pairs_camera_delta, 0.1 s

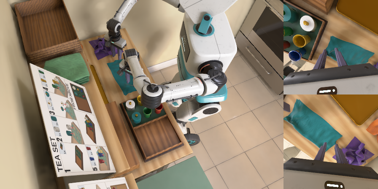R -160 -247 1453, -3 49 87, -85 -47 24, 35. L -61 -71 1357, -2 49 87, -85 -47 24, 36. Base. Camera 1230, 3 -49 -87

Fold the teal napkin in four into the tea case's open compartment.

R: position x=-11 y=+7 z=+2 rotation rx=-0.2 ry=+4.2 rz=+7.4 | L: position x=-9 y=+4 z=+2 rotation rx=-0.2 ry=+4.4 rz=+7.8 | base forward=+0 left=+0 turn_left=+0.0
